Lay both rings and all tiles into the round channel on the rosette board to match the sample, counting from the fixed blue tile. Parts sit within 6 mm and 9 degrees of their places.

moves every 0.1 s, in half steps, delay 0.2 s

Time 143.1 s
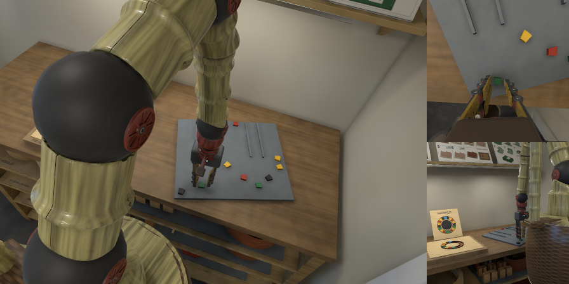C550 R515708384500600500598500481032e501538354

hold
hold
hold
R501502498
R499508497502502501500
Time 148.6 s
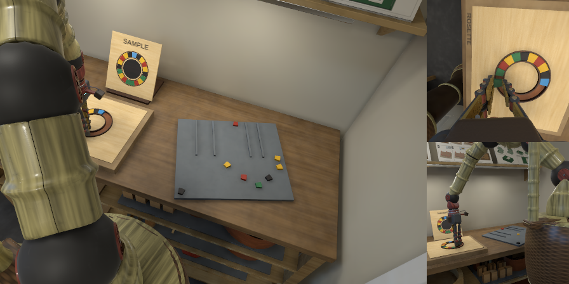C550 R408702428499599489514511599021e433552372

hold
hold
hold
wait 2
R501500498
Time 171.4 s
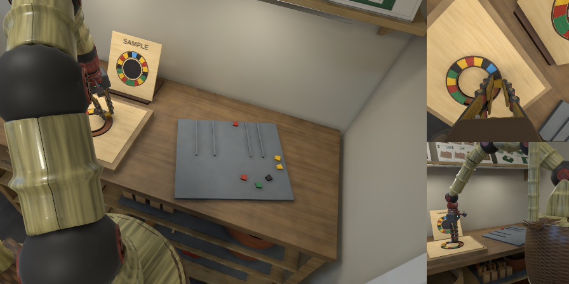C550 R421703451509599506582490556021e437558376

hold
hold
hold
R501494496
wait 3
R500500496
R500504496502502501500
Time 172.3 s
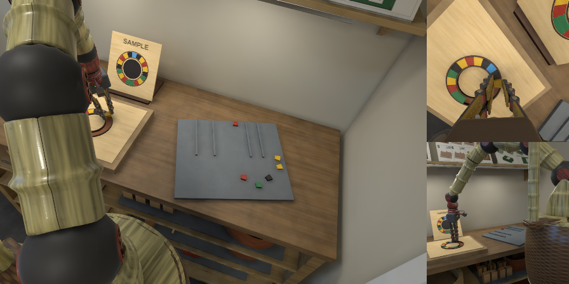C550 R421703451509599506582490556021e437557376

R500506496
R500504496
R498502495500498500500
R496500494
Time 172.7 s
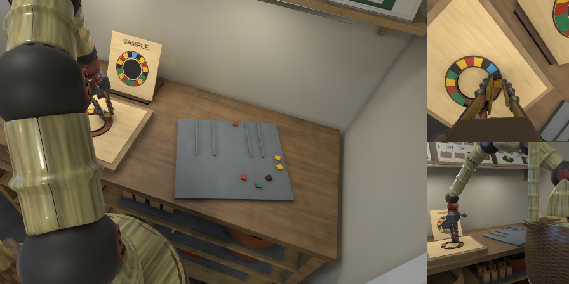C550 R421704451508599506583490555021e437558376

R498498495496498505500
R499498497494496510500
R501498498493496512500
R500498500494496510500
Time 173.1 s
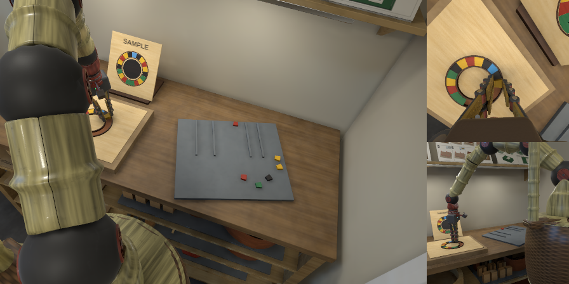C550 R420705450506600504582492556021e437559377

R501496498495498507500
hold
hold
R500496496500500500511
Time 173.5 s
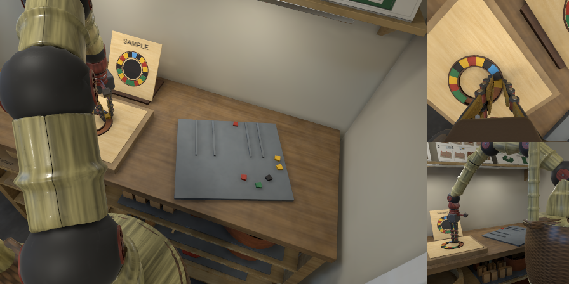C550 R421705451500600500581500558021e440560379

hold
hold
hold
hold
hold
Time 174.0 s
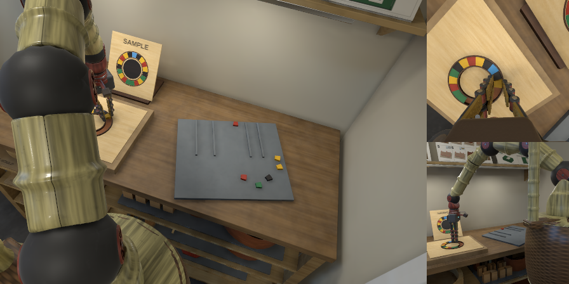C550 R421705451500600500581500558021e440560379

hold
hold
hold
hold
R501492498
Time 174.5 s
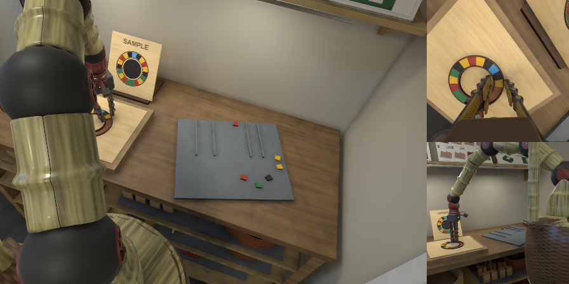C550 R420705451500600500581500558032e440560379

R504488495
R517484489502502501500
R538484480500506500500
R567486470500512500500
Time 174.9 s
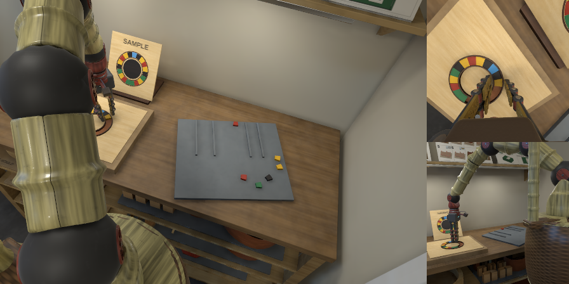C550 R421704451500600500581500558032e441559378

R593488459500516500500
R611492451500518500500
R619494447500518500500
R620496446498518499500
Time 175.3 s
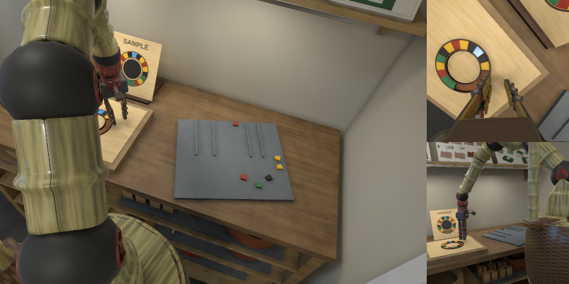C550 R440702443500600501587500549032e451551375

R620496446498520499500
R620498446499520497500
R622496444501520498500
R620496444499520497500
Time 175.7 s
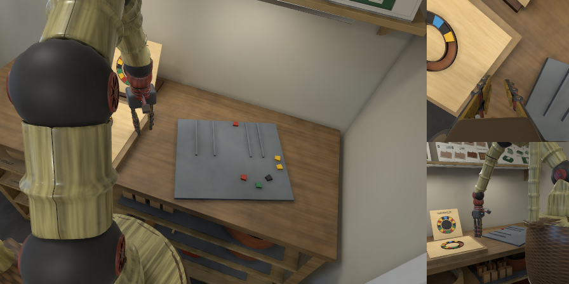C550 R465702432499600501593501536032e466546371

R622496446499520497500
R622498446498520499500
R622498446500520500500
R622496446499520497500
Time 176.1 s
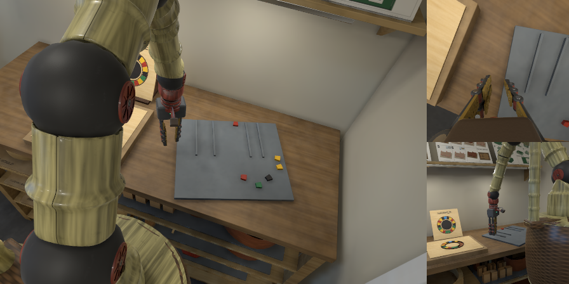C550 R488702422499600500597500524032e478543368

R622496444499518497500
R620496444499518497500
R620498444499520497500
R619500447499520497500
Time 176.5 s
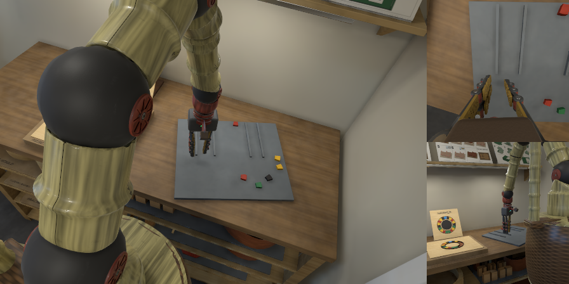C550 R517702410499600500600501508032e498541360

R616504449499518497500
R608510454501518498500
R593516459501516498500
R570516469499512497500
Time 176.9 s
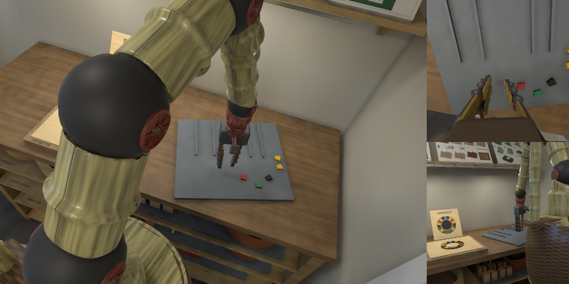C550 R541703400499600500600501494032e512543354

R547516478499506497500
R527512487499504497500
R511506494
R503500497
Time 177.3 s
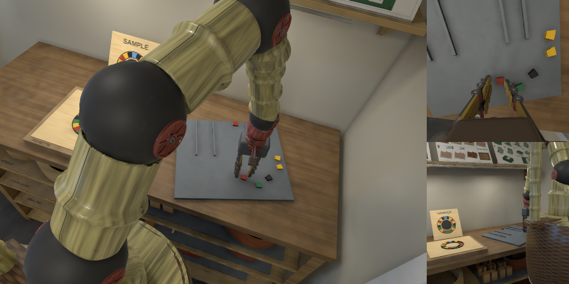C550 R552707395499600500599501488032e520547352

hold
hold
R498498499
hold
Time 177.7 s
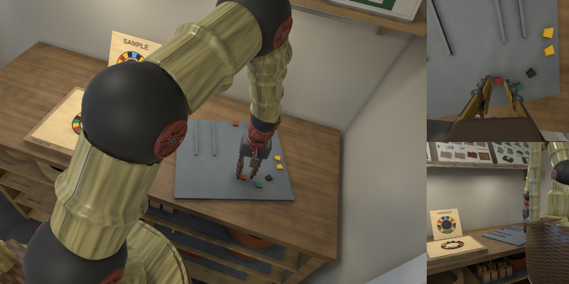C550 R553708395500600500599500487032e520547352

hold
R498496499
R498498499
R498498499
hold
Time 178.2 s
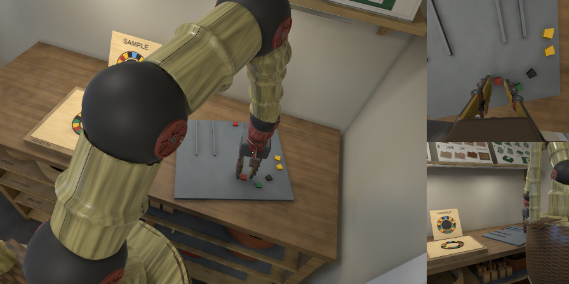C550 R553708395500600500599500487032e520547353

hold
R499502497
R499508497502502501500
R499512497
R499510497
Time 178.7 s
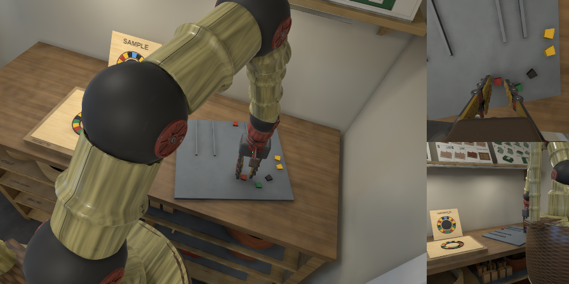C550 R552709395500600500599500487032e520548353

R499506497
hold
hold
hold
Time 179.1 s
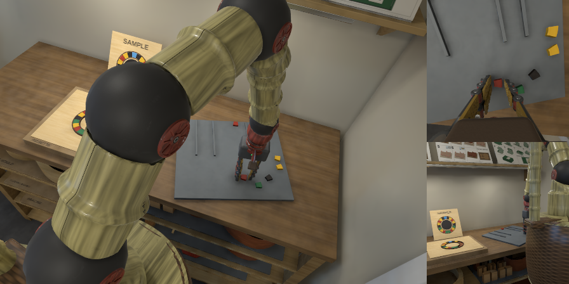C550 R553711395500600501599500487032e521550354

hold
R498498499500500500485
hold
hold
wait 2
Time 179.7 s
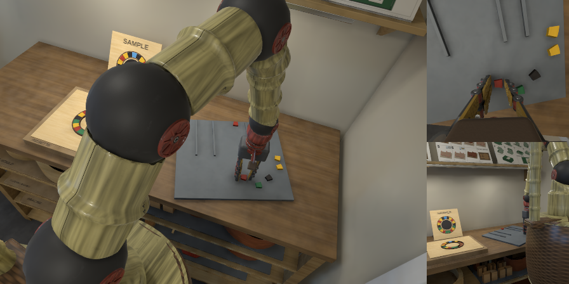C550 R552711395500600500599500487032e521550354

hold
hold
hold
R501496498500500500495
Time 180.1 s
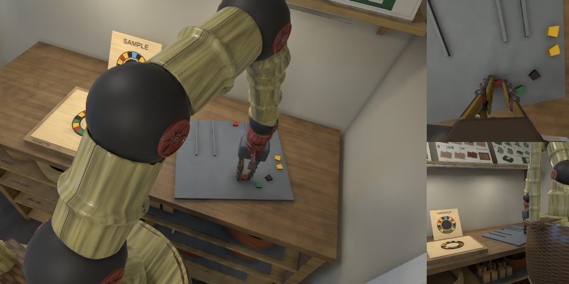C550 R553711395500600500599500487021e521550354

hold
R499496497
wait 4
R499486497
R496474499
R481460505500498500500
R460456515500496500500
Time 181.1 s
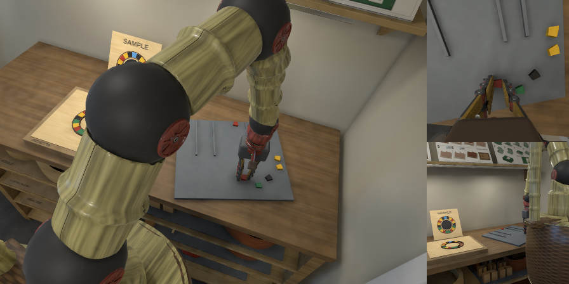C550 R552710395500600501599500487021e520548353

R429458528501494498500
R399468538499492497500
R379482547499490497500
R369494550501490498500
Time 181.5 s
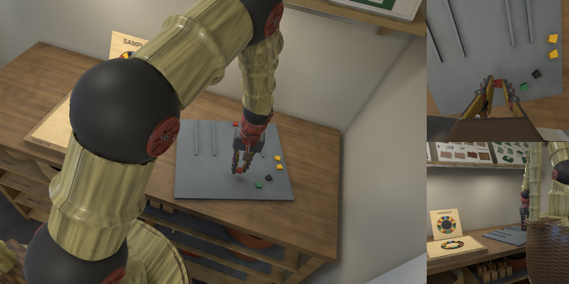C550 R544702398501600501599500489021e514542353

R368498552503488499500
R369498550502488501500
R369496550500490500500
R369496550501490498500
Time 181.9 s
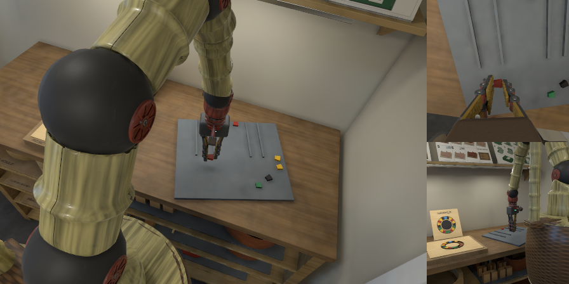C550 R518701409504600501600496497021e496540359

R369496550503488499500
R369498550502488501500
R368498552500490500500
R368496552500490500500
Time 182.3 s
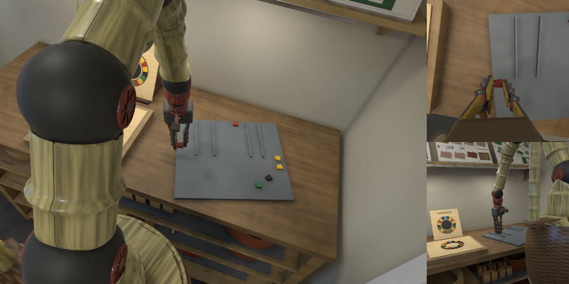C550 R490701420506600501600494505021e478541365

R369496550501488498500
R371496551503488499500
R371498551502490501500
R374498548500490500500
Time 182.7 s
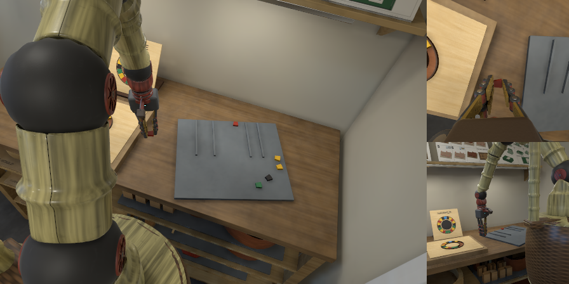C550 R458701432509600501599491514021e456546370

R386500544500490500500
R402502537503492499500
R427502528502494501500
R450502517502496501500
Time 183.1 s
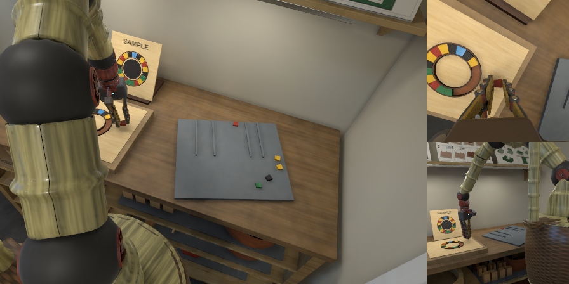C550 R435701441510599502597490520021e445551373

R473498509
R489498502500498500500
hold
R499498497
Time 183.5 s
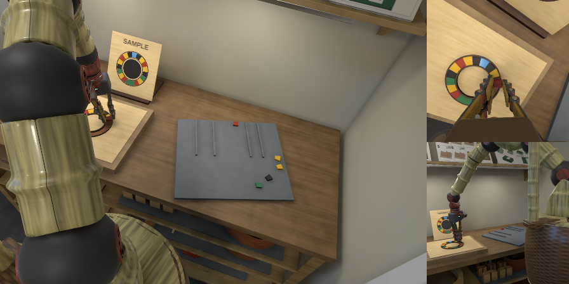C550 R423702446510599503597489523021e438556375

hold
hold
hold
hold
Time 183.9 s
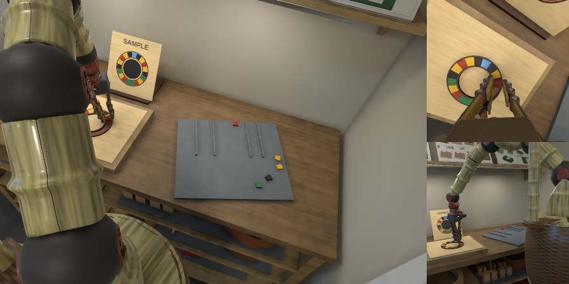C550 R422702446510599503597489524021e438556375

hold
hold
hold
R503494497
R504494495
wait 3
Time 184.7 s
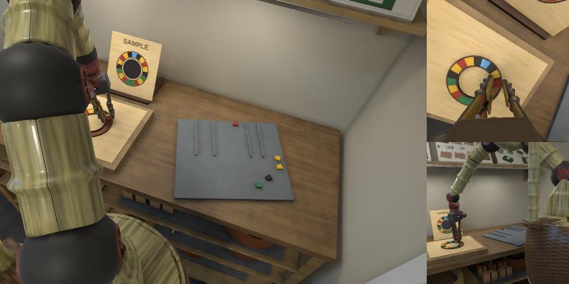C550 R423702446510599503597489524021e438556375

R501502498502500501500
R501506498
R501508496
R499504497
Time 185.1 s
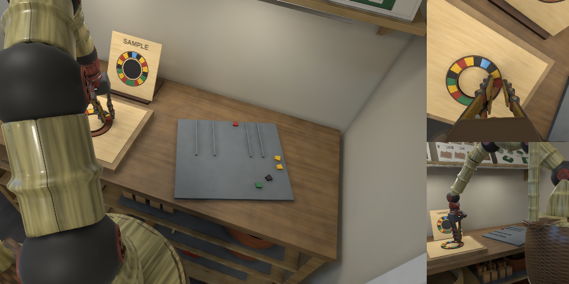C550 R423703446510599503597489524021e438556375

R497502497
R495498496499498502500
R497496497500496506500
R500498500498494512500
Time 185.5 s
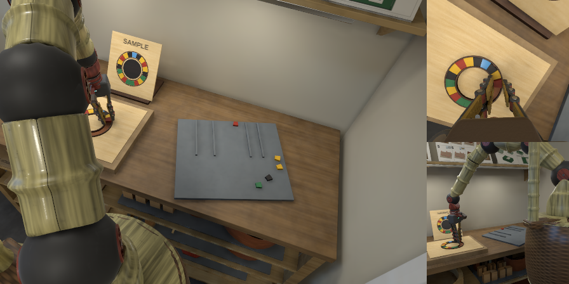C550 R422705446510599503597490524021e438558375

R501498503497492514500
R501498503497492514500
hold
R501496498
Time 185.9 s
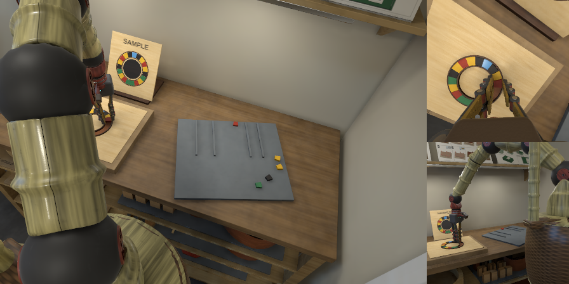C550 R423705447501600501596499529021e441558377

hold
hold
R501496498500500500510
hold
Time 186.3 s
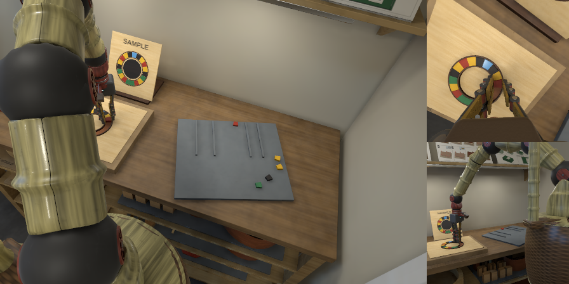C550 R423705447500600501595500530021e442558377

hold
hold
hold
R501496496
hold
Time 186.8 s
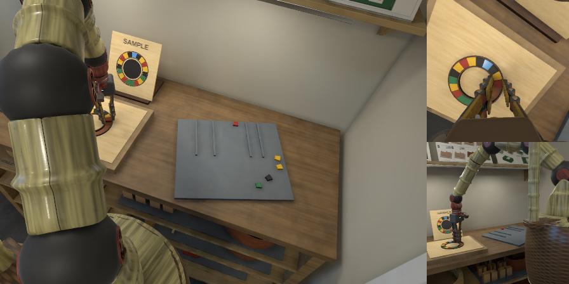C550 R423705447500600501595500530027e442558377

hold
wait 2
R501492496
R504490495
R520486493500502500500
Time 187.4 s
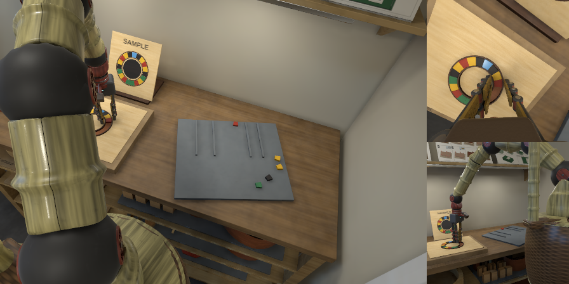C550 R423705447500600501595500530031e442558377

R542484491500504500500
R576484487500506500500
R604488480500510500500
R626492474500512500500
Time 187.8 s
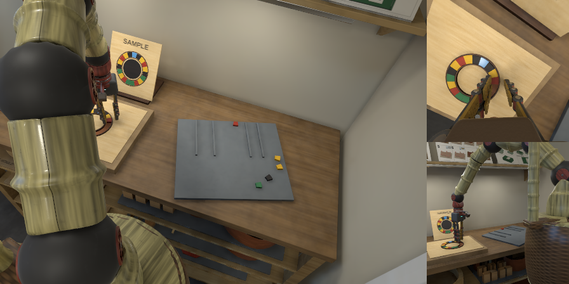C550 R427703446500600501596500528031e444555376

R634494475500512500500
R637496474500512500500
R637496474500512500500
R637498472499512497500
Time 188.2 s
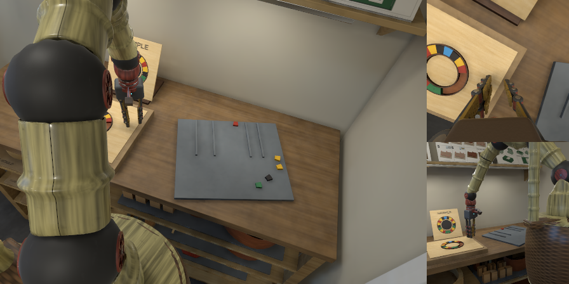C550 R452702442499600501598501521031e458551375

R637498474499512497500
R637498474499512497500
R639496474501512498500
R639494474501512498500
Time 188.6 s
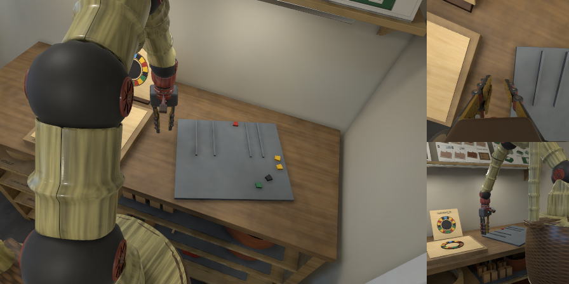C550 R481702437499600500599501512031e475549373

R639494474501512498500
R639496474499512497500
R637498474499512497500
R637498474499512497500
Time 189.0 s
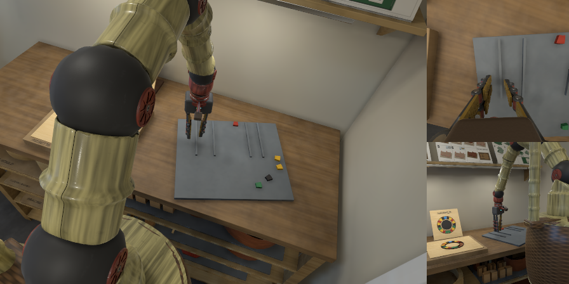C550 R514702432499600501600501502031e497550369

R637496474501512498500
R639496474501512498500
R639496474501512498500
R635500473499512497500
